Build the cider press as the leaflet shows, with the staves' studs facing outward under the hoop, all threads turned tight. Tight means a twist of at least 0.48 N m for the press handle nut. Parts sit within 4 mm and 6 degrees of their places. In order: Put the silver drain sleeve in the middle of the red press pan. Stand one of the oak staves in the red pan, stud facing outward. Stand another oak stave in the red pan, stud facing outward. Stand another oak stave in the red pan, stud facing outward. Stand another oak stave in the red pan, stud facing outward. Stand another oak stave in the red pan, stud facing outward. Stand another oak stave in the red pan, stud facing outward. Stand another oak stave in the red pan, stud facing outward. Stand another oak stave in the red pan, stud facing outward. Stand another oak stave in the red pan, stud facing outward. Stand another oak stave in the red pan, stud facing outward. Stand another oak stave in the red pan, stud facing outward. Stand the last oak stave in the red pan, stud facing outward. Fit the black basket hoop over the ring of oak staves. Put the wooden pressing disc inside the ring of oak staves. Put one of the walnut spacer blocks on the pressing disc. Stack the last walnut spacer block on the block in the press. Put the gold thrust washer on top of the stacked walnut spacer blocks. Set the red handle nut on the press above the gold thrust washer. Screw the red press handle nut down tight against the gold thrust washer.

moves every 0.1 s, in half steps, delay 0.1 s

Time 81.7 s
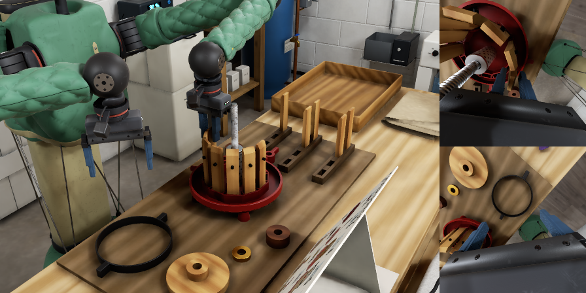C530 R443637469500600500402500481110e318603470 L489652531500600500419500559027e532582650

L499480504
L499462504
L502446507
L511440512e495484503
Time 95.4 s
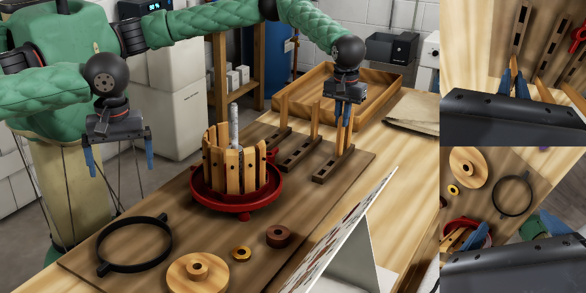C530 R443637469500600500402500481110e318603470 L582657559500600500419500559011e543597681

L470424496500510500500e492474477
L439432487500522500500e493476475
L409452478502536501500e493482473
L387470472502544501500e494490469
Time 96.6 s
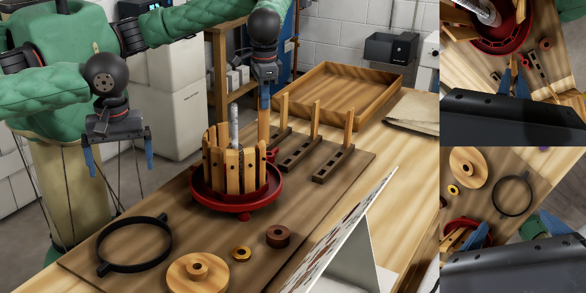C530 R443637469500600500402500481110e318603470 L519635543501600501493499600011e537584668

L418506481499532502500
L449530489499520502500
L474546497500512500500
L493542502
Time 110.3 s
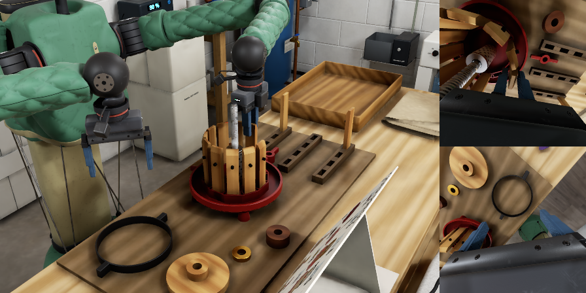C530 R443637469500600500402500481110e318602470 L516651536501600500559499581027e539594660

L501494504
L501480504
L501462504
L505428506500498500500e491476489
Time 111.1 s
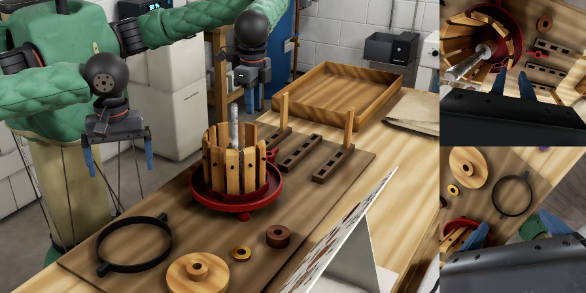C530 R443637469500600500402500481110e318603470 L519633537501600500553499585027e537586663

L598494549500442500500e510510538
L609504554500436500500e509510540
L609506556498434499500e510514536
L607508556498434499500e510514532
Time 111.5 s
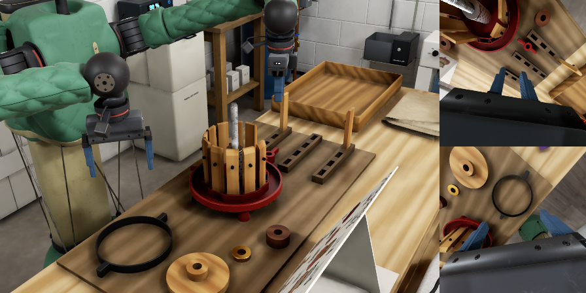C530 R443637469500600500402500481110e318603470 L538630546501600501516499599030e539586673

L607508556500436500500e507514525
L607506554500436500500e505514518
L607510554500436500500e506518516
L611510555498434499500e507518512
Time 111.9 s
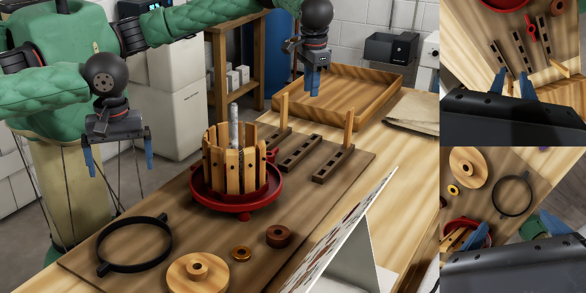C530 R443637469500600500402500481110e318603470 L564633559500600500463499593030e541588684

L607512554501436498500e505516506
L596522551501444498500e505518497
L578536541501454498500e506524493
L552554528498468499500e509532490
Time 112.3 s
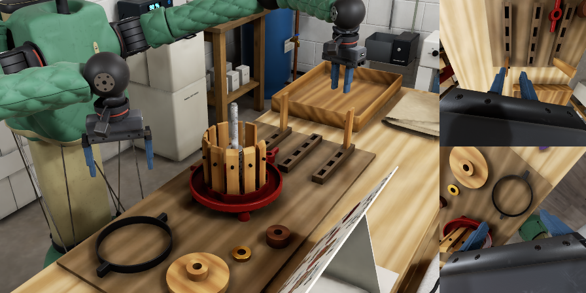C530 R443637469500600500402500481110e318603470 L586637569500600500427499569030e542591689

L527562514498482499500e510538486
L510552507e507530483
L501534504501498498500
L498512501
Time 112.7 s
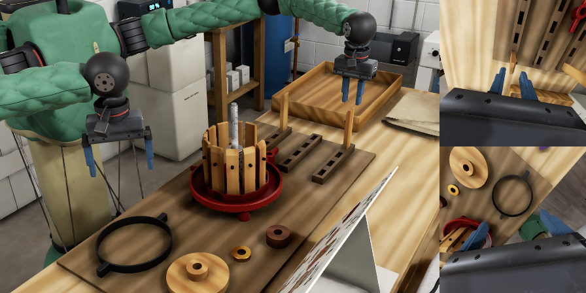C530 R443637469500600500402500481110e318603470 L592649572500600500419500559030e543595690

hold
L498496501500500500500
hold
hold
hold
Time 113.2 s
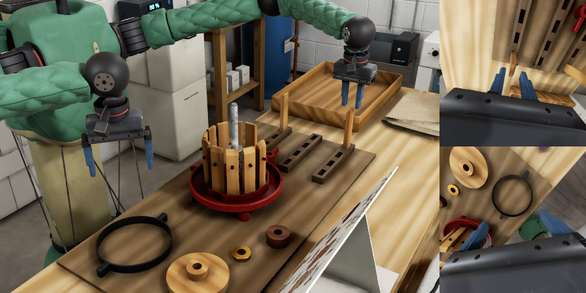C530 R443637469500600500402500481110e318603470 L591651572500600500419500559030e543596690

hold
L496496501
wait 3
L500508500
L498518499
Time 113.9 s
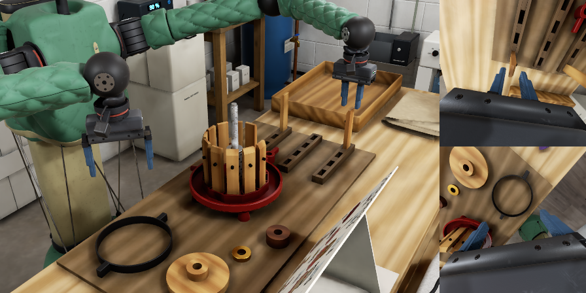C530 R443637469500600500402500481110e318603470 L591650572500600500419500559030e543596690

L498532501
L498538501
L498534501
L498522501500500500470
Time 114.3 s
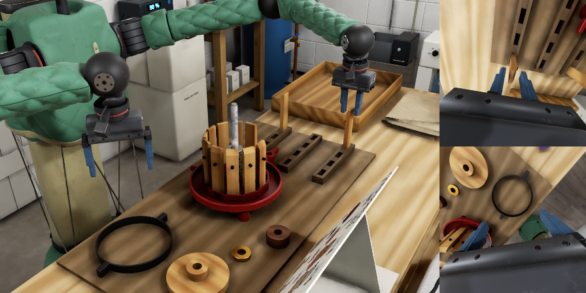C530 R443637469500600500402500481110e318603470 L591657571500600500419500559030e544599690

L499512502
hold
hold
L498494501e499500481
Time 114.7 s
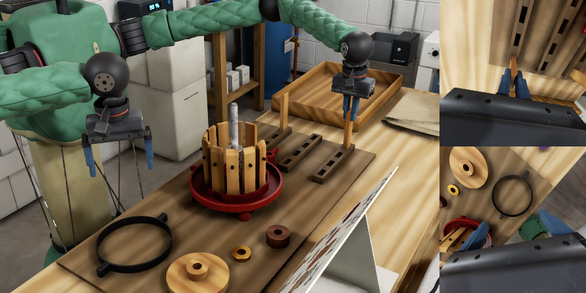C530 R443637469500600500402500481110e318603470 L591661571500600500419500559011e544601690

L498478501e497492480
L496458501498502499500
L487442496500510500500
L475442486500520500500
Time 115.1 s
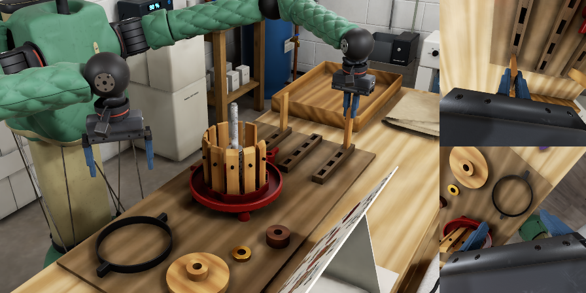C530 R443637469500600500402500481110e318603470 L591657571500600500420500559011e543598690

L449454469500542500500e497488462
L427472456500562500500e497490453
L412476445500576500500e497494447
L408478444500578500500e497500445
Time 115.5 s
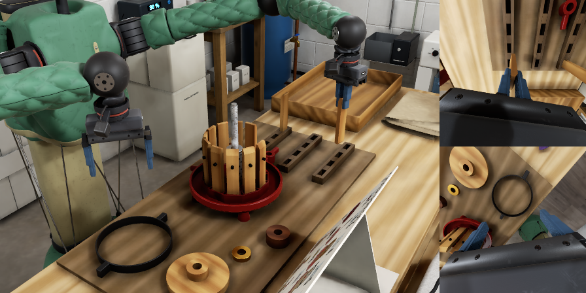C530 R443637469500600500402500481110e318603470 L579648564500600500445500584011e542594685

L406478444499580502500e496500441
L406480444499580502500e495502438
L408480444500580500500e494502436
L406480444500582500500e493502431
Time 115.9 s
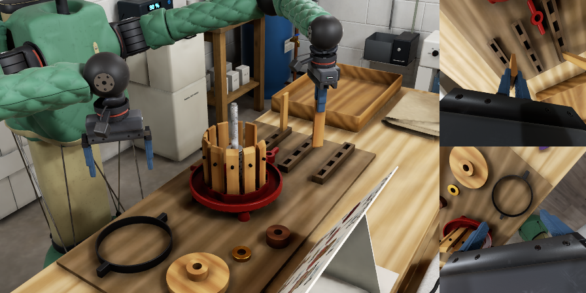C530 R443637469500600500402500481110e318603470 L560644551500600500501500600011e541592676

L410478445500578500500e491502431
L408480444500580500500e488502426
L408480444500580500500e486504425
L409480447499580502500e486506427
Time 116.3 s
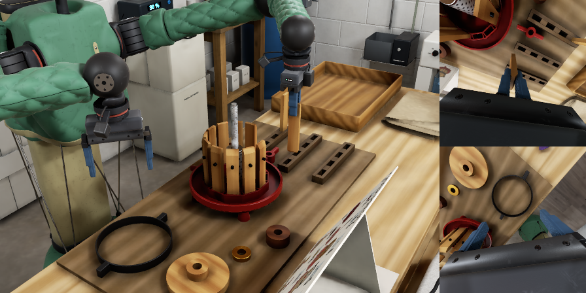C530 R443637469500600500402500481110e318603470 L541640539501600500556499583011e539591664

L418484451499572502500e485508429
L431492459500562500500e485510435
L453510474500540500500e491518452
L472528488500522500500e497526466
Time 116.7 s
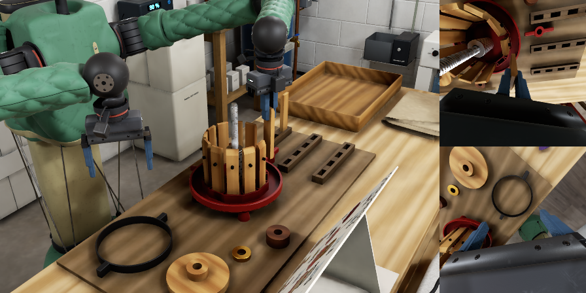C530 R443637469500600500402500481110e318603470 L524638529501600500588499547011e536591655

L490534497499510502500e501526482
L498526501
L501512504
hold
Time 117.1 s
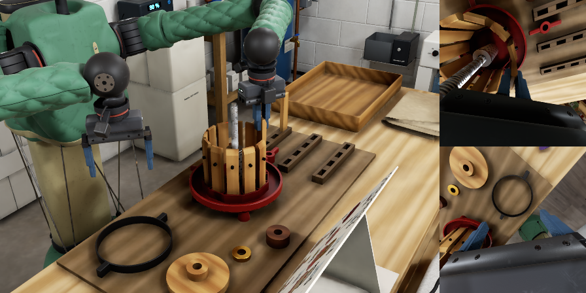C530 R443637469500600500402500481110e318602470 L522644528500600500591500540011e537594654

L499496502
hold
L499498504
L500502506
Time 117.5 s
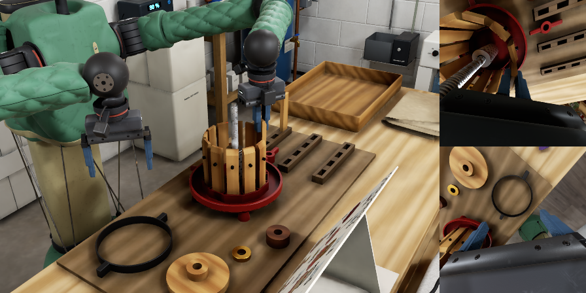C530 R443637469500600500402500481110e318603470 L522645527500600500591500541011e537594654

L500506506499500498500
L499508504
L499508504
L499508504
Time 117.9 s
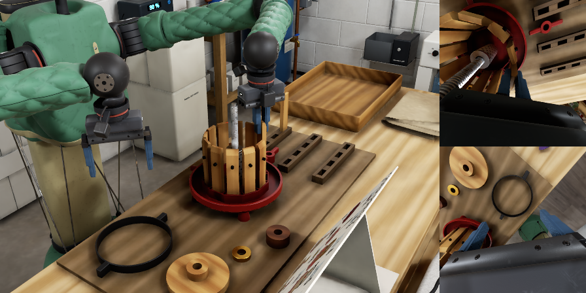C530 R443637469500600500402500481110e318603470 L522646528501600500591499541011e537595654

L501508502
L501508502
L499508504
L499508504
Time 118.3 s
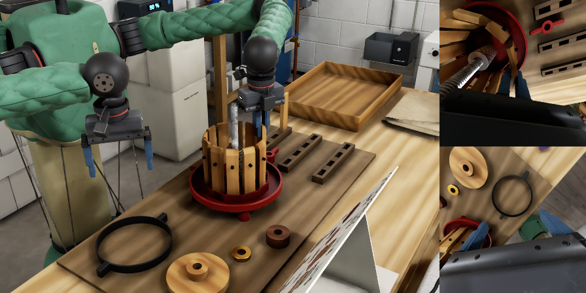C530 R443637469500600500402500481110e318603470 L522649528501600500591499541011e537596654

L499508504
L501508502
L501508502
L499506504
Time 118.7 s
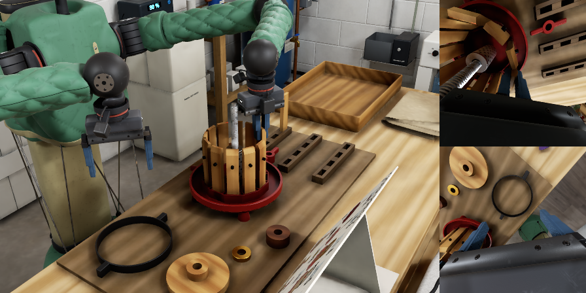C530 R443637469500600500402500481110e318603470 L522651528501600500591499541011e538597654

L499500504
hold
hold
L499498502500500500516
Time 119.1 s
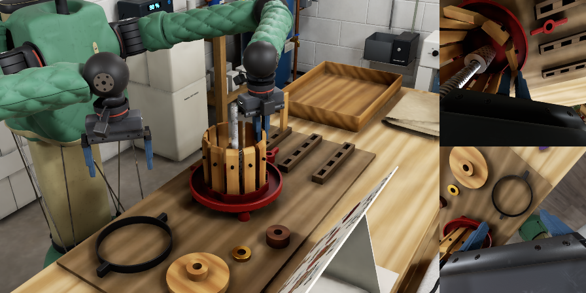C530 R443637469500600500402500481110e318603470 L522652528501600500591499541011e538598654

hold
hold
hold
L499488504
L499470504e495492490
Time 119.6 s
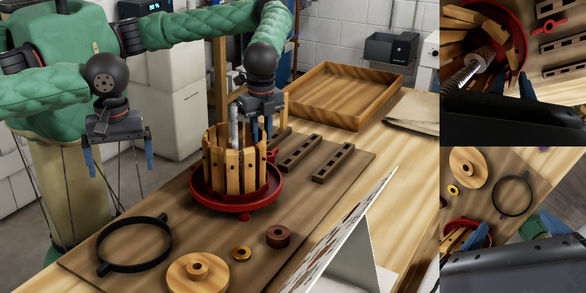C530 R443637469500600500402500481110e318603470 L522652528501600500591499541027e538598654

L500448506500498500500e493482490
L501430511500494500500e492478491
L505436524500482500500e496480507
L515460548500462500500e504486530
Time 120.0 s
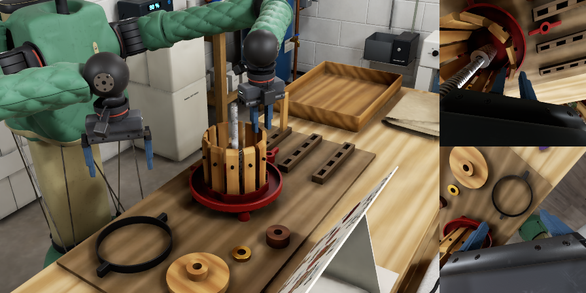C530 R443637469500600500402500481110e318603470 L522641529501600500590499544027e537591656

L524486574500444500503e513496556
L530498592499432502500e516502573
L533504603499422502500e516504588
L532506605500418500500e513506585
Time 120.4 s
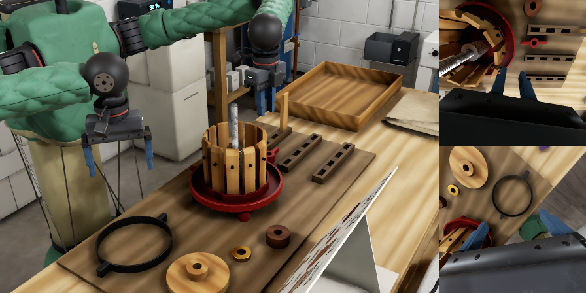C530 R443637469500600500402500481110e318602470 L527638542501600500569499572028e539590668

L530504604500418500500e510506588
L531506603500420500500e507508585
L531506601500422500500e503508584
L533506603500420500500e500510587
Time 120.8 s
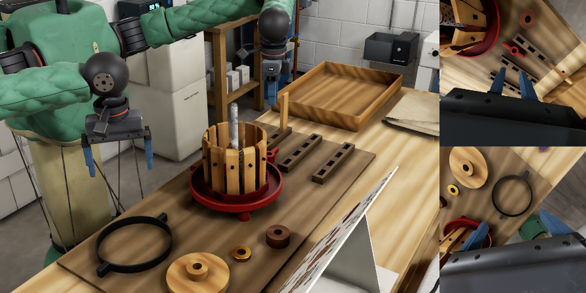C530 R443637469500600500402500481110e318603470 L534640566501600500510500600030e541590695

L532506605500418500500e497514589
L533504603500418500500e494514586
L531508603499420502500e492520585
L528506598499424502500e490520578
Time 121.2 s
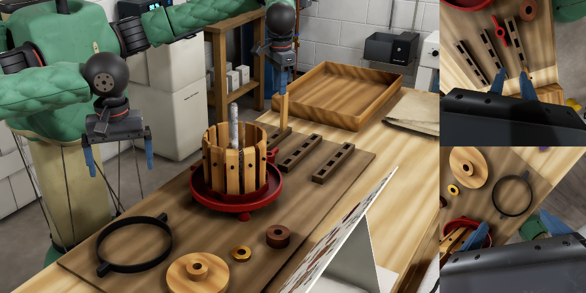C530 R443637469500600500402500481110e318603470 L541642585501600500459500591030e540592712

L524512584500436500500e490520564
L516524559502454501500e495520540
L510532532502474501500e500518515
L502532513500488500500
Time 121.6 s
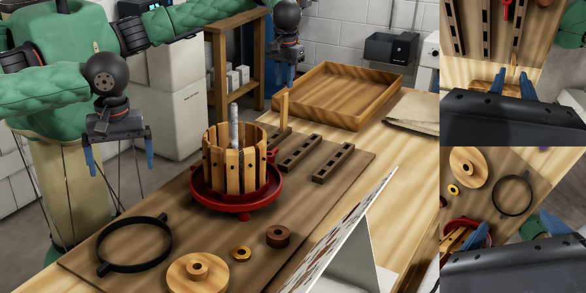C530 R443636470500600500402500481110e318603470 L546645602500600500422500563030e538596728

L499522504
L498508501
hold
hold
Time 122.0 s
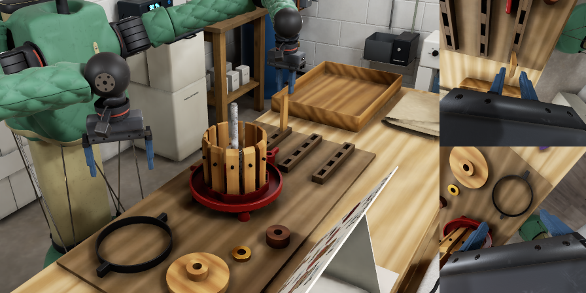C530 R443637469500600500402500481110e318603470 L547651604500600500419500559030e538598731

hold
hold
hold
L498498499
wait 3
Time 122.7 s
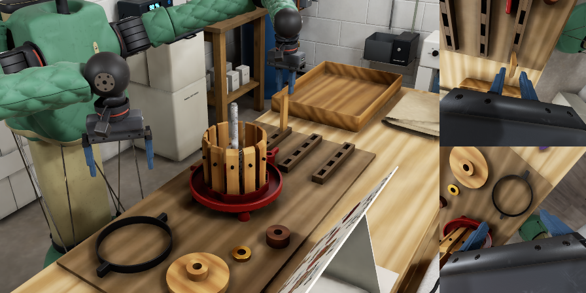C530 R443637469500600500402500481110e318603470 L547651604500600500419500559030e538598730

L498506499
L496518499
L496530501
L498536501
L498532501
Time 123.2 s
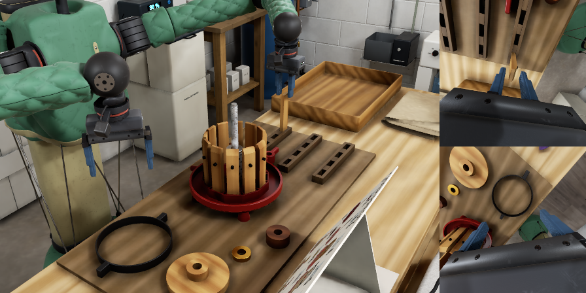C530 R443637469500600500402500481110e318603470 L547655603500600500419500559030e538600730

L498524501500500500470
L498510501
hold
hold
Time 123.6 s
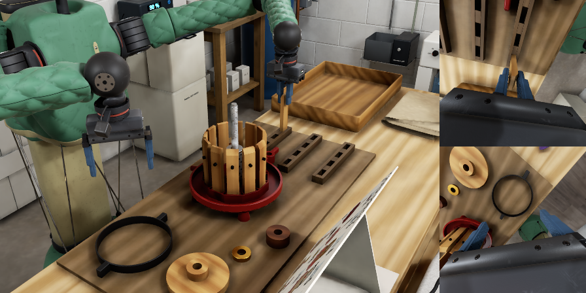C530 R443637469500600500402500481110e318603470 L547660603500600500419500559011e539602730

L498494501
L498478499e502488486
L498456499501498498500e501480482
L496432493501490498500e501472475
